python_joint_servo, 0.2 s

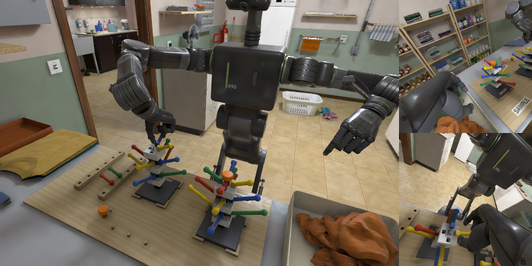R joints 102 26 -107 68 132 -109 -122, 443 -179 263, -3 -10 -99, -97 24 0, 15, tips 15 25 124, 15 69 126, 7 42 72, -10 40 65, -21 38 58. L joints 115 103 -105 127 102 -46 10, 362 326 312, 14 -39 -91, -93 26 -26, 18, tips 15 -24 124, 16 -70 125, 6 -44 74, -10 -40 66, -22 -39 60. Torso joints 370. Base. Camera 959 189 644, -80 -34 -50, -40 92 2
right.servo_j([1.778, 0.454, -1.871, 1.189, 2.301, -1.903, -2.125])
right.gripper.move(0.015)
right.move_thumb(0.015, 0.025, 0.124)
right.move_index(0.015, 0.069, 0.126)
right.move_middle(0.007, 0.042, 0.072)
right.move_ring(-0.010, 0.040, 0.065)
right.move_little(-0.021, 0.038, 0.058)
left.servo_j([2.005, 1.802, -1.834, 2.220, 1.782, -0.807, 0.175])
left.gripper.move(0.018)
left.move_thumb(0.015, -0.024, 0.124)
left.move_index(0.016, -0.070, 0.125)
left.move_middle(0.006, -0.044, 0.074)
left.move_ring(-0.010, -0.040, 0.066)
left.move_little(-0.022, -0.039, 0.060)
torso.move(0.370)
base.move(0.000, 0.000, 0.000)

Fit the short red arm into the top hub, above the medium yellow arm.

right.servo_j([1.787, 0.566, -1.876, 1.209, 2.373, -1.801, -1.921])
right.move_middle(0.007, 0.043, 0.073)
right.move_ring(-0.010, 0.040, 0.066)
left.servo_j([2.005, 1.801, -1.834, 2.221, 1.780, -0.806, 0.177])
left.move_index(0.015, -0.070, 0.125)
left.move_ring(-0.010, -0.041, 0.066)
left.move_little(-0.021, -0.039, 0.059)
